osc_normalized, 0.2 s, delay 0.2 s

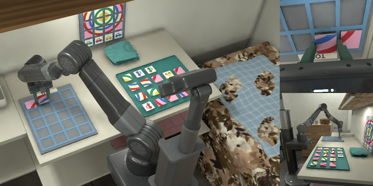R 607 271 40, 0 0 -100, 0 100 0, 50. Base. Camera -678 526 1473, 57 -37 -74, -47 -88 7

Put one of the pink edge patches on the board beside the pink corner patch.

[0.005, -0.002, -0.028, 0.000, 0.000, 0.000, 0.15, 0.000, 0.000, 0.000]
